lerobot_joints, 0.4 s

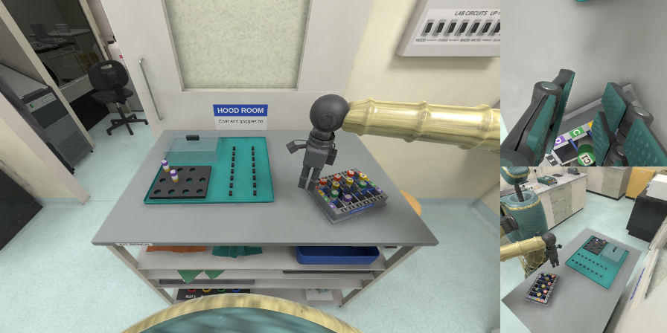R joints 109 43 81 124 103 86 3, 583 -89 118, 1 0 -100, 97 -25 1, 29. Torso joints 558. Head 11 42. Camera 133 15 554, 73 14 -66, 19 -98 0
{"j1.pos": 109.4, "j2.pos": 43.4, "j3.pos": 81.0, "j4.pos": 123.8, "j5.pos": 103.4, "j6.pos": 85.6, "j7.pos": 3.2, "grip.pos": 26, "t1.pos": 557.7, "pan.pos": 10.7, "tilt.pos": 41.6}

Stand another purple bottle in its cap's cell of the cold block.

{"j1.pos": 109.1, "j2.pos": 31.7, "j3.pos": 81.7, "j4.pos": 119.2, "j5.pos": 104.3, "j6.pos": 83.3, "j7.pos": 9.9, "grip.pos": 26, "t1.pos": 558.2, "pan.pos": 10.8, "tilt.pos": 41.6}
